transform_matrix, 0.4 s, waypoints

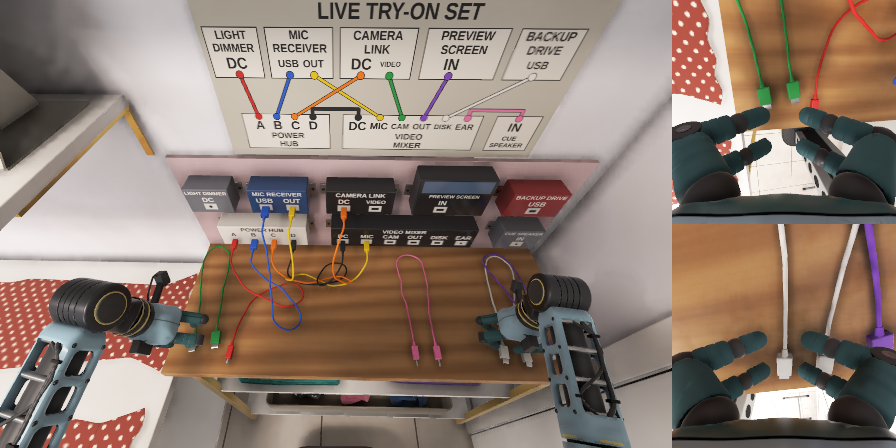R 363 -372 3, -1 0 -100, -18 -98 0, 29, tips 19 -22 109, 19 22 109, -19 22 109, -19 -22 109. L 348 302 82, 17 -16 -97, -3 -99 16, 24, tips 19 21 110, 19 -20 109, -19 -20 109, -19 20 109. Base. Head 0 49. Camera 130 0 670, 66 0 -75, 0 -100 0
right matrix: 0.984 -0.179 -0.011 0.363 -0.179 -0.984 0.003 -0.372 -0.011 -0.001 -1.000 0.003; gripper: 0.029; thumb: 0.019 -0.022 0.109; index: 0.019 0.022 0.109; middle: -0.019 0.022 0.109; ring: -0.019 -0.022 0.109
left matrix: 0.986 -0.030 0.166 0.348 -0.004 -0.987 -0.159 0.302 0.169 0.156 -0.973 0.082; gripper: 0.024; thumb: 0.019 0.021 0.110; index: 0.019 -0.020 0.109; middle: -0.019 -0.020 0.109; ring: -0.019 0.020 0.109
base: 0.000 0.000 0.000
head: 0.001 0.848

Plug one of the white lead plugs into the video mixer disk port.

right matrix: 0.984 -0.180 -0.009 0.363 -0.180 -0.984 0.003 -0.373 -0.009 -0.001 -1.000 -0.009; thumb: 0.019 -0.023 0.109; index: 0.019 0.023 0.109
left matrix: 0.986 -0.030 0.166 0.348 -0.003 -0.987 -0.160 0.302 0.169 0.157 -0.973 0.082; thumb: 0.019 0.021 0.109
